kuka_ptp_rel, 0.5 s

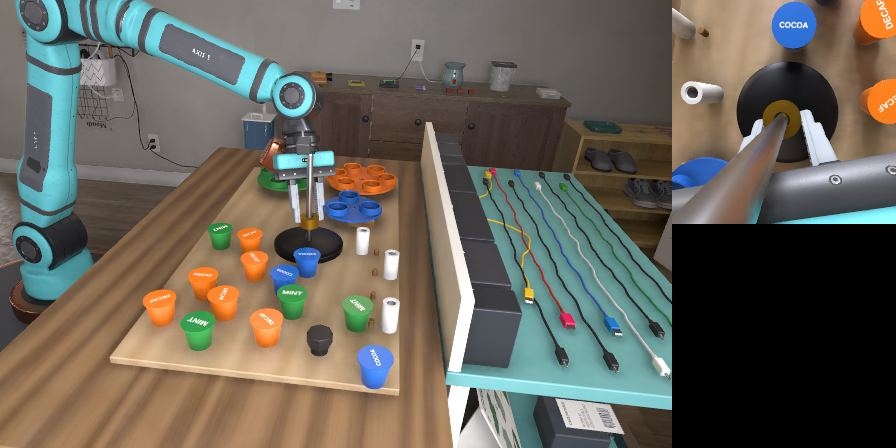R joints 17 13 95 -18 61 -120, 769 -284 77, 12 -32 -94, -94 -34 0, 36. Camera 820 -1137 492, 0 89 -45, 100 2 4

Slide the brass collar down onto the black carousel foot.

PTP_REL {A1 0.00, A2 0.40, A3 1.14, A4 -0.29, A5 -1.41, A6 0.58}
GRIP(50.6)
